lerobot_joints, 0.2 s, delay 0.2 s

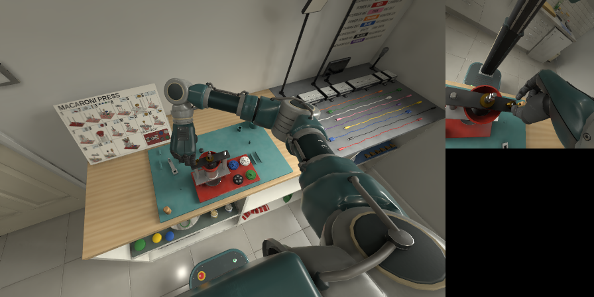R joints 66 29 -72 88 105 -104 -100, 441 -43 255, 0 0 -100, -95 33 0, 4, tips 15 33 124, 16 60 125, 6 43 74, -10 40 66, -22 39 59. Torso joints 852. Base. Camera 121 -28 762, 53 -20 -83, -36 -93 0
{"j1.pos": 65.6, "j2.pos": 28.5, "j3.pos": -71.7, "j4.pos": 87.9, "j5.pos": 104.9, "j6.pos": -103.7, "j7.pos": -99.7, "grip.pos": 4, "thumb_x.pos": 14.9, "thumb_y.pos": 33.0, "thumb_z.pos": 124.3, "index_x.pos": 15.7, "index_y.pos": 60.5, "index_z.pos": 125.3, "middle_x.pos": 6.3, "middle_y.pos": 43.2, "middle_z.pos": 74.0, "ring_x.pos": -9.6, "ring_y.pos": 39.8, "ring_z.pos": 65.9, "little_x.pos": -21.5, "little_y.pos": 39.1, "little_z.pos": 59.3, "t1.pos": 851.8, "forward.pos": 0.0, "left.pos": 0.0, "turn_left.pos": 0.0}

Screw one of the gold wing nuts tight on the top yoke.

{"j1.pos": 62.3, "j2.pos": 31.7, "j3.pos": -69.8, "j4.pos": 90.1, "j5.pos": 103.5, "j6.pos": -96.3, "j7.pos": -91.0, "grip.pos": 5, "thumb_x.pos": 15.4, "thumb_y.pos": 32.3, "thumb_z.pos": 124.5, "index_x.pos": 15.7, "index_y.pos": 61.0, "index_z.pos": 125.4, "middle_x.pos": 6.2, "middle_y.pos": 43.3, "middle_z.pos": 73.6, "ring_x.pos": -9.6, "ring_y.pos": 39.9, "ring_z.pos": 65.6, "little_x.pos": -21.4, "little_y.pos": 39.0, "little_z.pos": 59.4, "t1.pos": 851.8, "forward.pos": 0.2, "left.pos": 0.0, "turn_left.pos": 0.0}
